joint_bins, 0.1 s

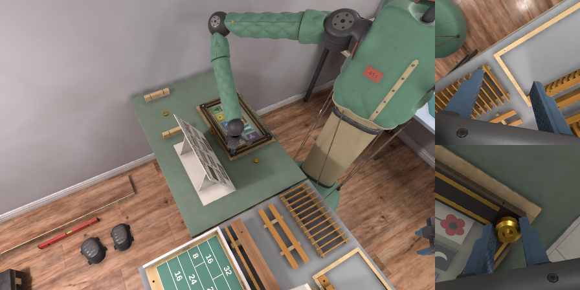R joints 60 74 -107 118 56 -56 124, 480 -435 57, 0 0 -100, 92 39 0, 29. L joints 20 78 -32 134 74 -90 -17, 503 409 333, 0 0 -100, 92 39 0, 58. Torso joints 940. Base. Camera 1136 1 1267, -43 -36 -83, -65 76 1

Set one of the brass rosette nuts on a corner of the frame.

127 128 128 127 128 129 128 54 128 128 128 128 128 128 128 133 128 128 128 128
